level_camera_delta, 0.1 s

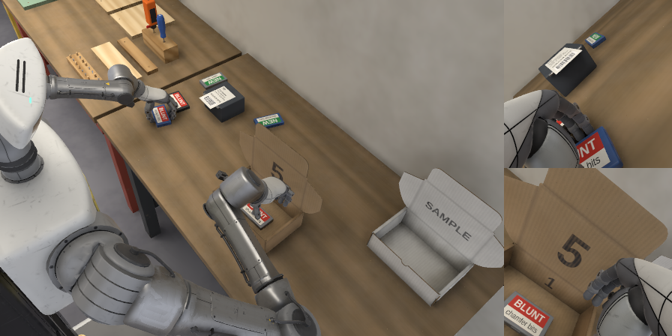R 72 1022 704, 2 100 1, 74 -2 67, 68, tips 12 9 134, 25 93 136, 7 93 135, -11 93 131. L -308 1160 1193, 1 100 0, -93 1 -37, 59, tips 12 -13 134, 25 -88 135, 6 -88 135, -11 -89 132. Base. Camera 1176, 2 77 64, 100 -3 0

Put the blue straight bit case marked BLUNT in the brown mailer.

R500500500500500500501t500500500i500501500m500500500r500499500 L500500500500500500492t501496500i500505500m500505500r500505500 B500500500
